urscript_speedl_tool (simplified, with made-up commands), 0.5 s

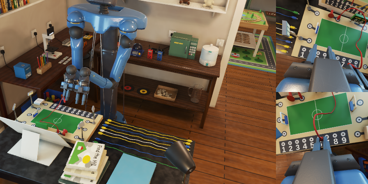R -456 1177 1640, -15 85 -50, -96 0 28, 12. L -331 1144 1556, -11 84 -53, -98 -1 19, 35. Base. Camera 1306, 4 55 84, 100 -8 0

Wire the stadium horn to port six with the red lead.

right: speedl(in_tool([-0.034, -0.036, 0.084, -0.01, 0.00, 0.00]), a=5)
right: rq_move(255)
left: speedl(in_tool([-0.105, -0.128, -0.086, -0.07, 0.02, 0.11]), a=5)
left: rq_move(160)
set_base([0.000, 0.000, 0.000])
